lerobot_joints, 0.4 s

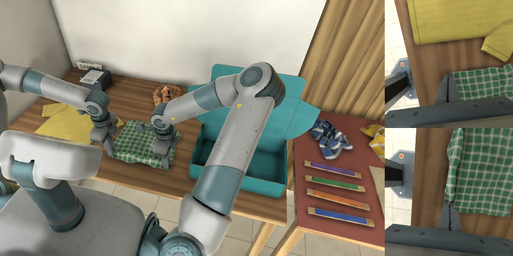R joints 125 17 -127 124 -71 53 -1, 463 -67 15, 0 0 -100, 100 -1 0, 2. L joints 113 40 -112 129 99 -73 -5, 462 172 16, 0 0 -100, 100 0 0, 2. Torso joints 529. Base. Camera -126 -287 840, 70 15 -70, 24 -97 3
{"right_j1.pos": 125.5, "right_j2.pos": 17.0, "right_j3.pos": -127.2, "right_j4.pos": 123.7, "right_j5.pos": -71.0, "right_j6.pos": 53.0, "right_j7.pos": -0.8, "right_grip.pos": 2, "left_j1.pos": 112.6, "left_j2.pos": 40.0, "left_j3.pos": -112.4, "left_j4.pos": 129.2, "left_j5.pos": 98.9, "left_j6.pos": -73.5, "left_j7.pos": -5.3, "left_grip.pos": 2, "t1.pos": 529.5, "forward.pos": 0.0, "left.pos": 0.0, "turn_left.pos": 0.0}

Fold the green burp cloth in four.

{"right_j1.pos": 125.1, "right_j2.pos": 16.8, "right_j3.pos": -127.5, "right_j4.pos": 123.9, "right_j5.pos": -71.7, "right_j6.pos": 52.6, "right_j7.pos": -0.1, "right_grip.pos": 13, "left_j1.pos": 112.0, "left_j2.pos": 40.0, "left_j3.pos": -112.7, "left_j4.pos": 129.6, "left_j5.pos": 98.2, "left_j6.pos": -73.2, "left_j7.pos": -4.8, "left_grip.pos": 9, "t1.pos": 529.3, "forward.pos": 0.0, "left.pos": 0.1, "turn_left.pos": 0.0}
